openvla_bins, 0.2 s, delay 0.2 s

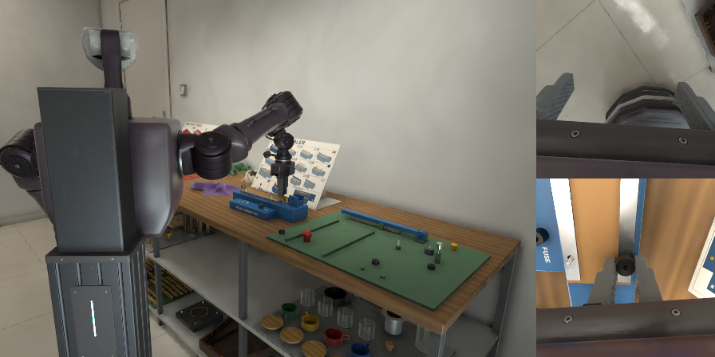R 58 54 1448, -2 97 23, 59 -18 78, 20. L -591 245 1449, -2 97 23, 100 1 7, 110. Base. Camera 1237, 2 -97 -23

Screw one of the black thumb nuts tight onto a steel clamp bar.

128 128 128 126 207 147 1 128 128 128 128 128 128 255 128 128 128
